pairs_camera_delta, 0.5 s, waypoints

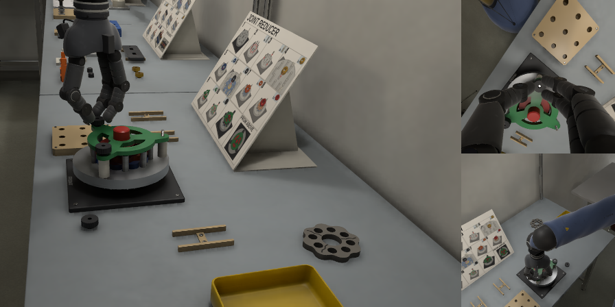R -257 -80 931, -8 91 41, 58 -29 76, 10, tips 0 -17 175, 15 15 177, -15 17 178. Base. Camera 450, 8 -91 -41

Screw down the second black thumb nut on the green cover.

position x=+0 y=+2 z=+2 rotation rx=-2.7 ry=+31.8 rz=+14.6 grip=-1 thumb thumb_x=+0 thumb_y=+0 thumb_z=+0 index index_x=+0 index_y=+0 index_z=+0 middle middle_x=+0 middle_y=+1 middle_z=+0 | base forward=+0 left=+0 turn_left=+0.0
